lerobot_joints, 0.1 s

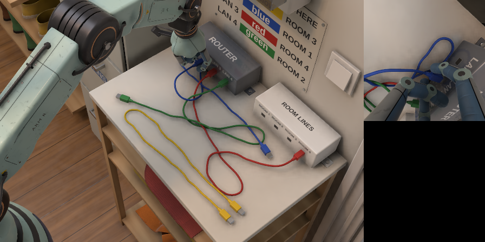R joints -28 53 64 -7 49 20, 586 315 40, 14 3 -99, 97 22 14, 31, tips 0 28 102, 18 11 147, -18 11 147. Torso joints 290. Base. Camera 156 -559 1149, 24 53 -82, 91 -42 0
{"j1.pos": -28.5, "j2.pos": 53.0, "j3.pos": 64.4, "j4.pos": -7.4, "j5.pos": 49.3, "j6.pos": 20.0, "grip.pos": 22, "thumb_x.pos": 0.0, "thumb_y.pos": 28.4, "thumb_z.pos": 102.4, "index_x.pos": 18.4, "index_y.pos": 10.5, "index_z.pos": 146.6, "middle_x.pos": -18.2, "middle_y.pos": 10.6, "middle_z.pos": 146.7, "t1.pos": 290.5, "forward.pos": 0.0, "left.pos": 0.0, "turn_left.pos": 0.0}

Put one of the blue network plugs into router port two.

{"j1.pos": -28.4, "j2.pos": 53.3, "j3.pos": 63.6, "j4.pos": -7.0, "j5.pos": 50.3, "j6.pos": 19.4, "grip.pos": 22, "thumb_x.pos": 0.0, "thumb_y.pos": 28.3, "thumb_z.pos": 102.3, "index_x.pos": 18.1, "index_y.pos": 10.4, "index_z.pos": 146.5, "middle_x.pos": -18.1, "middle_y.pos": 10.5, "middle_z.pos": 146.7, "t1.pos": 290.5, "forward.pos": 0.0, "left.pos": 0.0, "turn_left.pos": 0.0}
